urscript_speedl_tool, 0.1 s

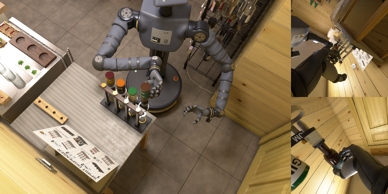R 49 1062 515, -65 -35 -67, 72 1 -69, 41, tips 16 19 124, 21 75 125, 4 75 125, -12 72 122, -28 71 110. L 341 1415 506, -69 -28 -67, 71 -3 -71, 58, tips 15 -10 124, 21 -83 125, 4 -83 125, -12 -83 121, -27 -86 109. Base. Camera 1463, 4 91 42, 100 -4 0

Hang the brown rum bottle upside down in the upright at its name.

speedl(in_tool([0.114, 0.015, -0.048, -0.02, -0.10, -0.04]), a=5) # right
rq_move(186) # right
set_thumb([0.000, 0.000, 0.000]) # right
set_index([0.000, 0.000, 0.000]) # right
set_middle([0.000, 0.000, 0.000]) # right
set_ring([0.000, 0.000, 0.000]) # right
set_little([0.000, 0.000, 0.000]) # right
speedl(in_tool([0.000, 0.000, 0.000, 0.00, 0.00, 0.00]), a=5) # left
rq_move(101) # left
set_thumb([0.000, 0.000, 0.000]) # left
set_index([0.000, 0.000, 0.000]) # left
set_middle([0.000, 0.000, 0.000]) # left
set_ring([0.000, 0.000, 0.000]) # left
set_little([0.000, 0.000, 0.000]) # left
set_base([0.000, 0.000, 0.00])
